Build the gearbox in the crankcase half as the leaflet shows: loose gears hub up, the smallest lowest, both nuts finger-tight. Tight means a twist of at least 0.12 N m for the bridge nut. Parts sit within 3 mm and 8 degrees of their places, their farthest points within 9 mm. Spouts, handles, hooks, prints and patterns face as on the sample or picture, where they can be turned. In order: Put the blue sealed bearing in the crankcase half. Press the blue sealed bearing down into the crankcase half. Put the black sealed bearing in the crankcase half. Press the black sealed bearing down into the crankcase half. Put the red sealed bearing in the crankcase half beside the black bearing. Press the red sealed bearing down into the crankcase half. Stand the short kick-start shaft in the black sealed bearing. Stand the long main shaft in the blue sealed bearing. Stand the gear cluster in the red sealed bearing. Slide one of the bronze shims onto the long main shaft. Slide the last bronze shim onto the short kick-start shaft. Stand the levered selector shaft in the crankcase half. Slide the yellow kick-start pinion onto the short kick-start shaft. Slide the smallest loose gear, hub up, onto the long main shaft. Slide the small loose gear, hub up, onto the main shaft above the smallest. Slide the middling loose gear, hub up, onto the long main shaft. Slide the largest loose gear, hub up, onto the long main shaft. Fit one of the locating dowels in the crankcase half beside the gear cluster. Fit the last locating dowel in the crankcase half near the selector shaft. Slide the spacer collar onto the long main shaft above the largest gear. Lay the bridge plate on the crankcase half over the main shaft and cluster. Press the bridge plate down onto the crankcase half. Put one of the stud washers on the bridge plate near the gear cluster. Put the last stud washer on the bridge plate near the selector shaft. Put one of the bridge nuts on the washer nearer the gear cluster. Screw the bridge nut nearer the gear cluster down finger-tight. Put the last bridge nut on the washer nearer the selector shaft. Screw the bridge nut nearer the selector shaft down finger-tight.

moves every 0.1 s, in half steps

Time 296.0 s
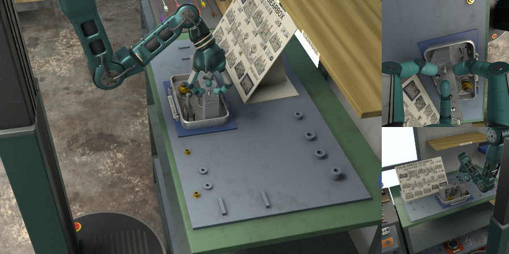C542 R514731553500600500414500551028t500477636i519511636m481511636e443702540

R483492470500506500500
R484498467500506500500
R481500464500508500500
R477502458500512500500
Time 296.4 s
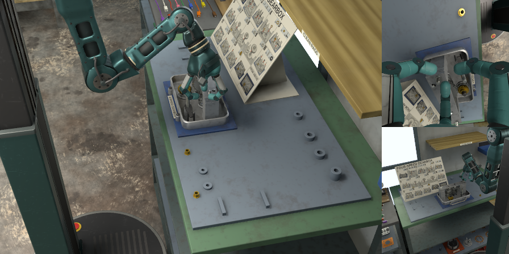C542 R509730544500600500418500557032t500476636i521512636m479512636e439703537

R470504445500516500500
R465510434500520500500
R463528428500524500500
R465548431498526501500
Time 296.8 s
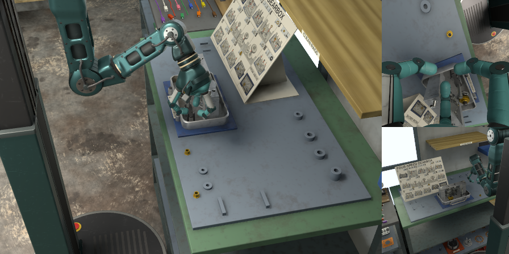C542 R502735530500600501428500569032t500476636i521512636m479512636e430703534

R471568447498526501500
R480580462500524500500
R489578478499520498500
R495570489497516500500
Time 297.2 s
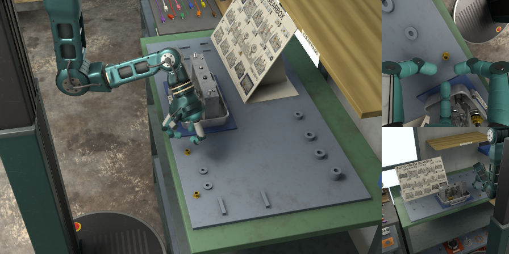C542 R498751522500600500441500581032t500476636i521512636m479512636e422703534

R498556497498510501500
R499540498500506500500
R500520500
R500506500
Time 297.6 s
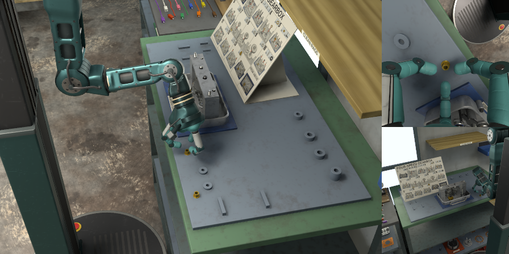C542 R498759522500600500444500583032t500476636i521512636m479512636e422703534

hold
hold
hold
R500514500t500503500i498499500m502499500
R500526503t500506500i496498500m504498500
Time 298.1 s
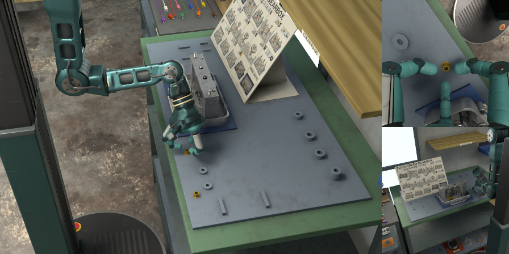C542 R498761522500600500444500583030t500477636i520512636m479512636e422703534

R500526503
R501520502i496498500m504498500
R500514500t500503500i496498500m504498500
R500508500i496498500m504498500
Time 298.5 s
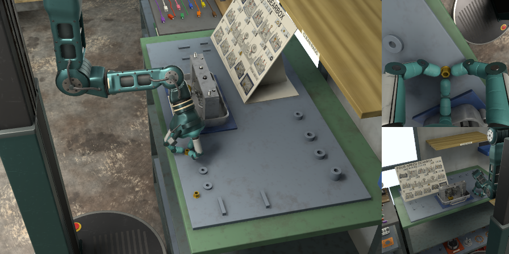C542 R498765522500600500444500583021t500482636i516509636m483510636e422703534

Rt500503500i496498500m504498500
Rt500503500i496498500m504498500
Rt500504500i496498500m504498500
Rt500504500i496498500m504498500
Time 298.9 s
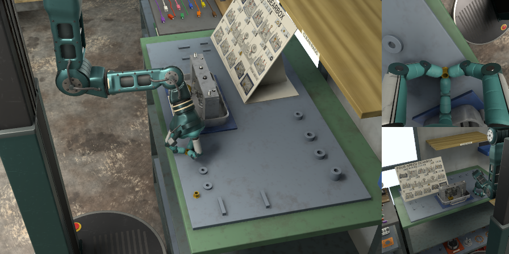C542 R498765522500600500444500583011t500486636i512507637m488507637e422703534

Rt500502500i496498500m504498500
Rt500501499i497498498m503499498
Rt500504496i493496494m507496494
R500502500t500507494i490494491m510494491
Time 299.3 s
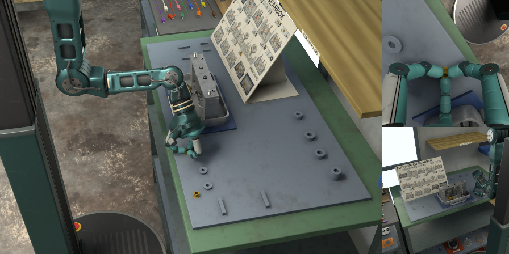C542 R498765522500600500444500583008t500487636i511506636m489506636e422703534

hold
hold
Rt500506496
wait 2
R500486500
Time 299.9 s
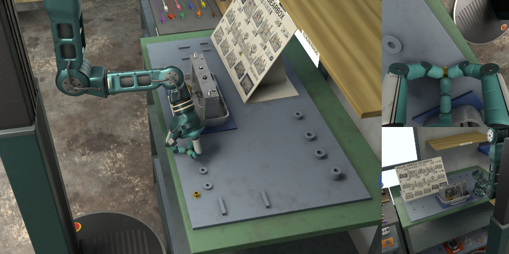C542 R498765522500600500444500583008t500487635i510506636m490506636e422703534

R500472500
R499472498
R497476500
R500486500
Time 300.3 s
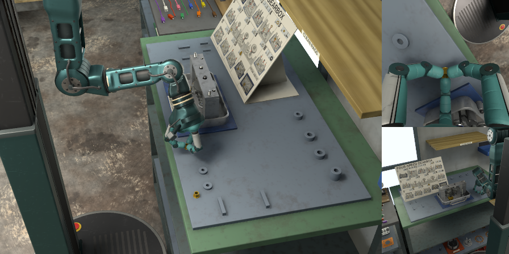C542 R498759522500600500444500583008t500487635i510506636m490506636e422703534

hold
hold
hold
B496500500
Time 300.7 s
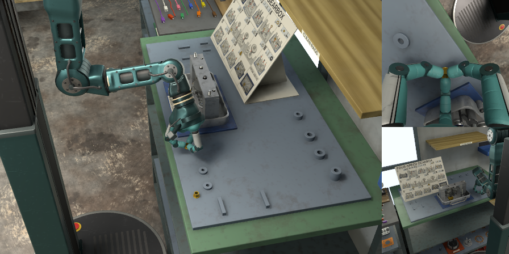C542 R498759522500600500444500583008t500487635i510506636m490506636e422703534

B484500500
R497498500 B468500500
B456500500
B451500500
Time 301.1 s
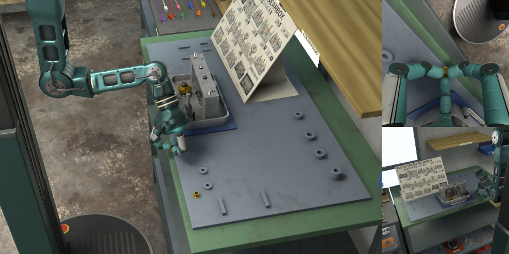C542 R484759519500600500444500583008t500487635i510506636m490506636e410703532

B455500499
B467500499
B484500500
hold
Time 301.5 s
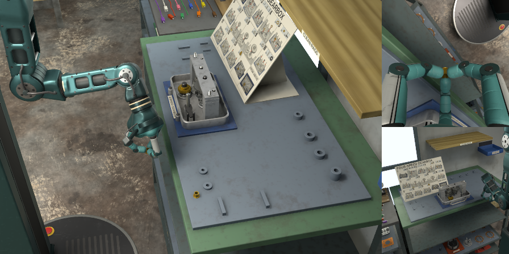C542 R470758517501600500444500583008t500487635i510506636m490506636e395703529

hold
hold
hold
hold
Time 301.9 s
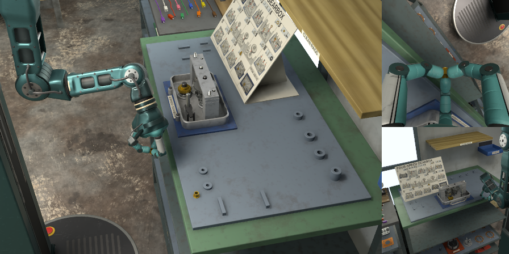C542 R472759517500600500444500583008t500487635i510506636m490506636e396703529

hold
hold
hold
R504478502500496500500
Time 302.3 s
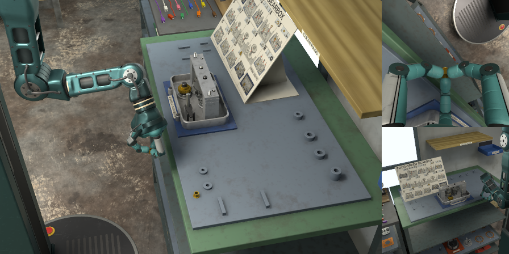C542 R472758517500600500444500583008t500487635i510506636m490506636e396703529

R502450506500490500500
R502430516500482500500
R509420530500476500500
R521418554501468502500
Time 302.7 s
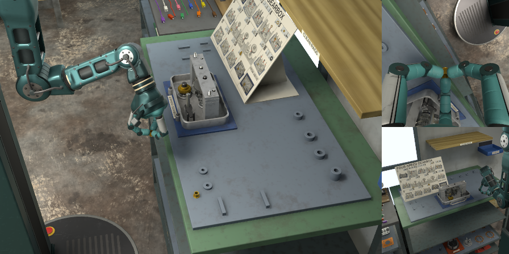C542 R473745521500600500434500575008t500487635i510506636m490506636e397703529

R533424577501460502500
R539440595500454500500
R539456605500452500500
R541470611501448502500
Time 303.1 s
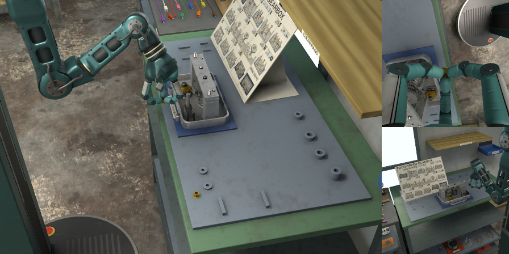C542 R482730544500600499411500545008t500487635i510506636m490506636e409703531

R542482613501446502500
R542492613501448502500
R546496615503448500500t500506497i490494492
R546500615502450499500
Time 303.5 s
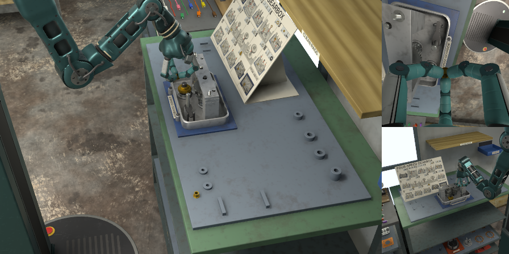C542 R490728566499600499401499511008t500487635i510506636m490506636e422701539

R544502616502452499500
R544500612503456500500
R542500606503462500500
R536502595502470499500
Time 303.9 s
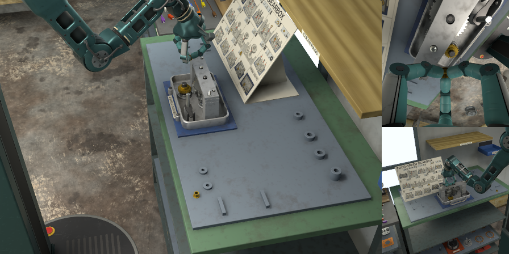C542 R500728593499600499403499474008t500487635i510506636m490506636e433695551

R532504578502478499500
R523508555504486499500
R516510535504492499500
R507506517
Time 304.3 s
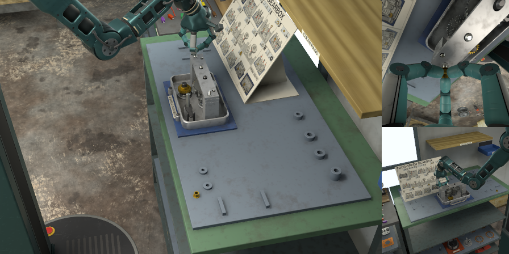C542 R505730604499600500406499465008t500487635i510506636m490506636e439690558

R502502503
hold
hold
hold
hold
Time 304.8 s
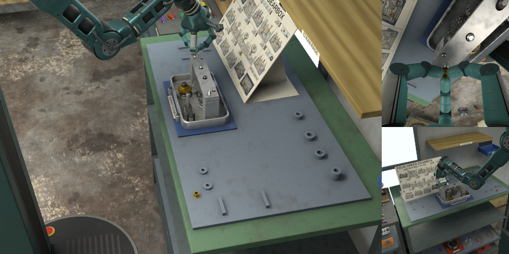C542 R505730604499600501406500465008t500487635i510506636m490506636e439690558

R497504500
R497506500
R497510500
R497514500
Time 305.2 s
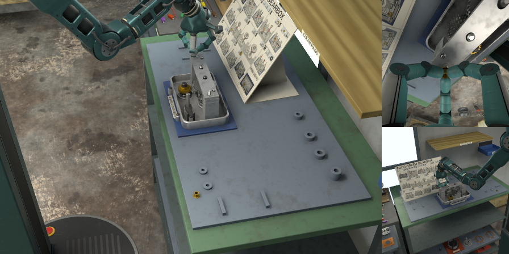C542 R504731604500600501406500465008t500487635i510506636m490506635e439691558

R499514498
R499518498
R499522498498500501500
R497526500
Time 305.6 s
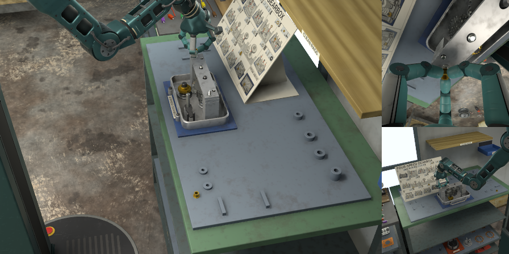C542 R504732604500600501406501465008t500487635i510506635m489506635e438691557

R497526500
R496528498
hold
hold
R499512498
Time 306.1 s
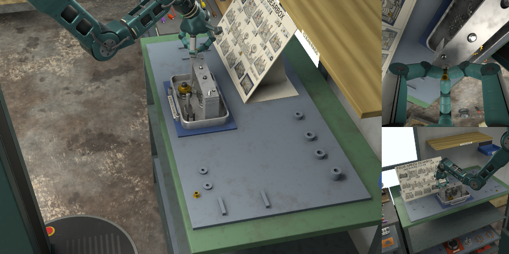C542 R504732605501600501406501465008t500487634i511506634m489506634e438691558

R502498499
R502496499
R499498498
R496502498t500506496
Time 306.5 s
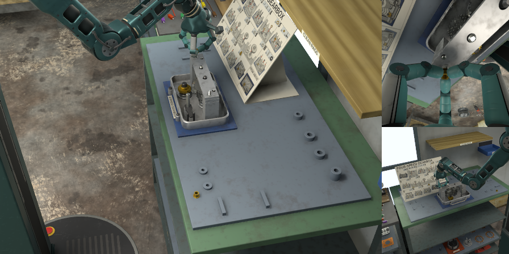C542 R505732604499600500406499465008t500487635i510506635m489506635e439691558

R496506498
R499512498
R503514500
R503516500
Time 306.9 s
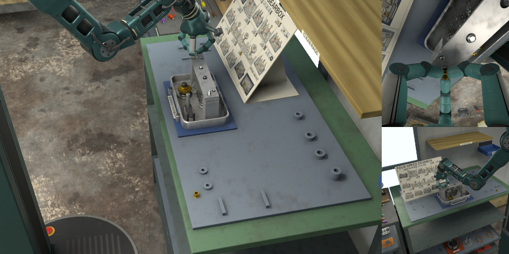C542 R504734604499600500406499465008t500487635i510506635m489506635e438691557

R502514499
R502514499
hold
hold
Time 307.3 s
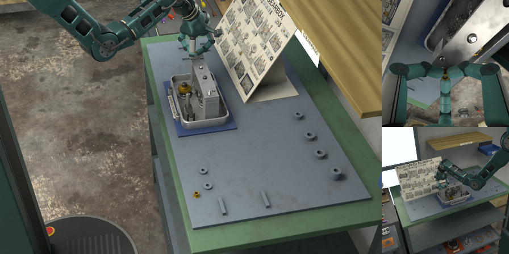C542 R504734604500600501406500465008t500488635i510506635m489506635e438691557

R502512499498544501500
R502512499498590501500
R502512499498606501500
R502512499498608501500
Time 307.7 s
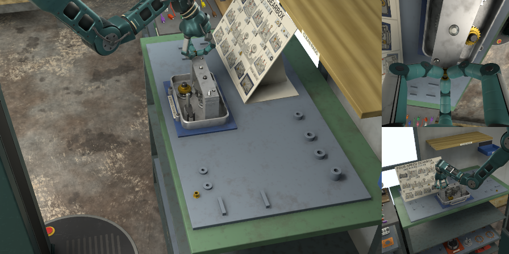C542 R504734604500600501400500507008t500487634i510506635m489506635e440688563

R503512500498608501500
R503512500498608501500
R503512500498610501500
R503512500498608501500
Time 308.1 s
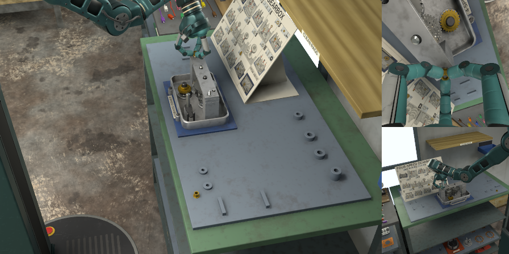C542 R504735604500600501444499583008t500487634i511506635m489506635e448677572

R503512498498600501500
R504512499498592501500
R503510498498568501500
R503510498498532501500
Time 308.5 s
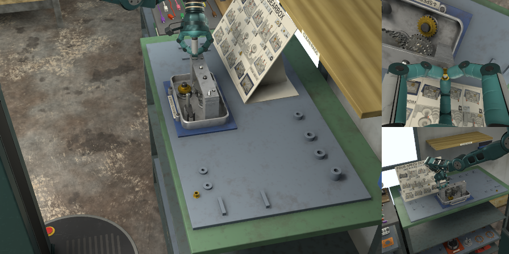C542 R504735604501600500506500600008t500487634i511506635m489506635e458662579

hold
hold
Rt500505498
R503506498501492502500t500503499i495497497m505497497
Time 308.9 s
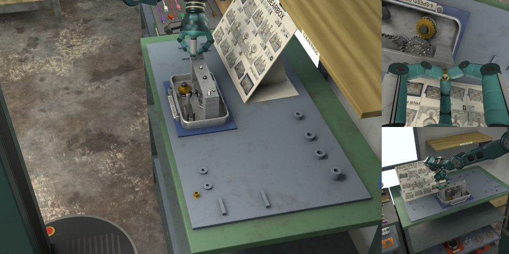C542 R504735604500600500509500600008t500487634i511506635m489506635e459661579

R503502498501480502500t500499500i499500500m501500500
R502498499500446500500i501500500m499500500
R502498499500412500500t500498500i501501500m498501500
R500496497500398500500
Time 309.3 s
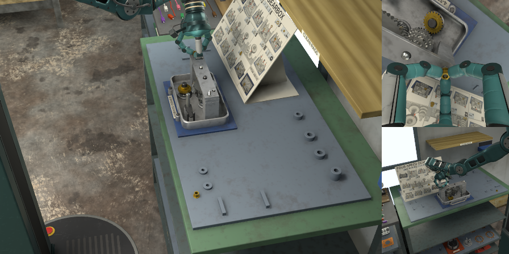C542 R504734605499600501471499596011t500486635i512507635m489507635e452672575

R500494497499394498500
R500492497500394497500
R499494498502394499500
R499496498500396500500i499500499
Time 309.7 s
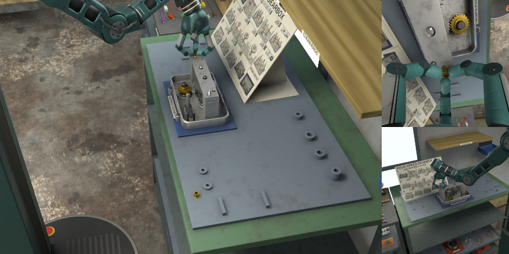C542 R504733604499600500416499554013t500485635i513507635m487507635e442685566

R502496499499396498500i501500500m499501501
R502494499500394500500t500499501i502501501
R499494498500402500500t500498501m498501501
R502496499502440499500t500498502
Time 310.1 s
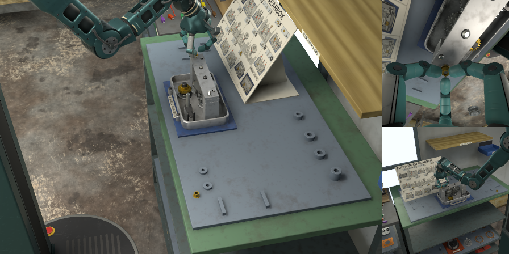C542 R504732604500600499405499470015t500484635i514508636m486508636e439690558

R502500499502480499500
hold
hold
hold
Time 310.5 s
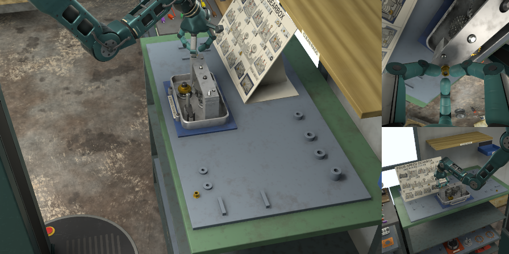C542 R504731604500600500408500461017t500483637i514508636m486508636e438691557

hold
R499500498
R498502497
hold
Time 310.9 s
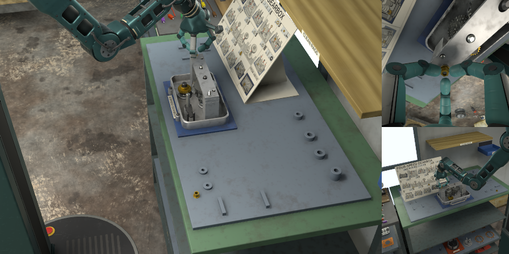C542 R504732604500600500408500462017t500483637i514508636m485508636e438691557

hold
hold
R498492501500496500500t500505500i497498501m504498501
R498486501500494500500t500503499i498499499m502499499
R500492500500494500500t500502500i499499500m501499500
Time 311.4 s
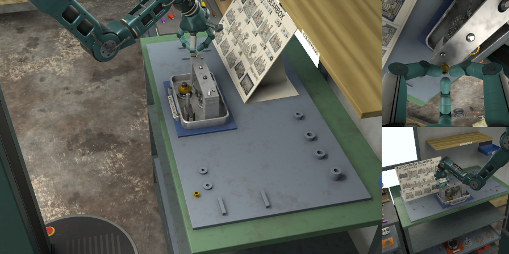C542 R504730604500600500409500459012t500486636i513507636m487507636e438691557

R502500499498494501500t500501499i498499499m502499499
R500502500498494501500t500504498i495497497m505497497
R500502500500494500500t500501500i499500500m501500500
R500508500t500503499i496498498m504498498
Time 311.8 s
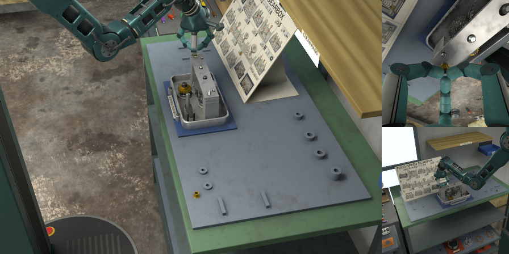C542 R504730604500600500411500455006t500488635i509505634m490506634e439691557

R500514500500508500500t500499501i501501502m499501502
R500516500500548500500t500501499i498499499m502499499
R498516501500592500500t500499502i502501502m498501502
R498516501500612500500
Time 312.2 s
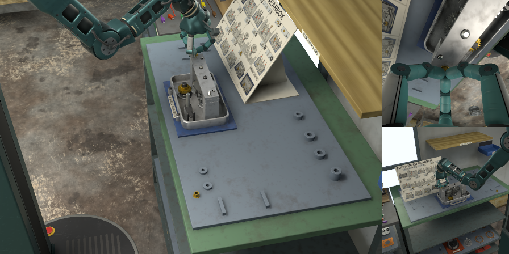C542 R504732604500600500401500489004t500490634i508505634m491505634e438690560

R501514502498616501500t500497504m497501504
R501514502498616501500i503502504
R501514502498616501500t500496504i504502504m497502504
R501508502498616501500t500496505
